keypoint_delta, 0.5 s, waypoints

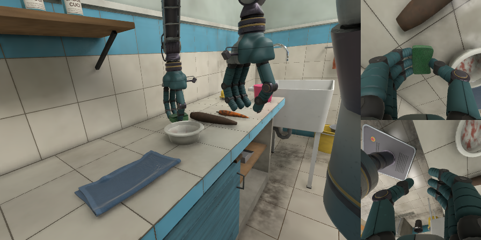R 237 168 653, 0 100 0, -50 0 86, 44, tips 0 -38 232, 37 35 235, 0 35 234, -37 35 234. L -38 278 957, -1 100 0, 35 0 -94, 47, tips 0 38 231, 37 -36 234, 0 -37 234, -37 -36 234. Camera 343, -3 31 95, 100 8 0

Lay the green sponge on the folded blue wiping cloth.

R500500500502500496496501503t500500500i500499500m500499500r500500500 L499452501496500513506500485t500494499i500503499m500503500r500503500
